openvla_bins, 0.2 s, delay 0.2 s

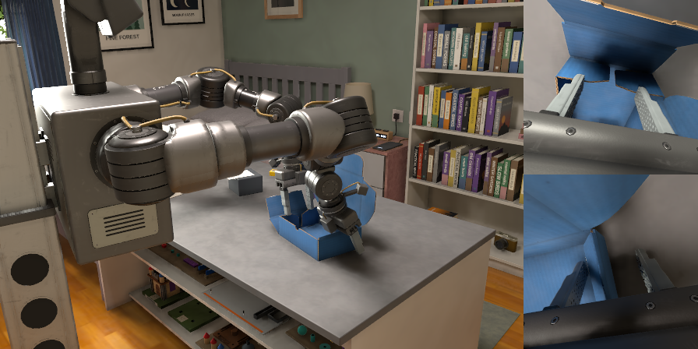R 233 181 1254, 40 78 47, 48 26 -84, 65. L 109 97 1387, 12 98 18, 87 -19 45, 69. Base. Camera 1209, -3 -95 -31

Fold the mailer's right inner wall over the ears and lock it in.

128 129 130 128 128 128 21 128 128 128 128 128 128 163 128 128 128
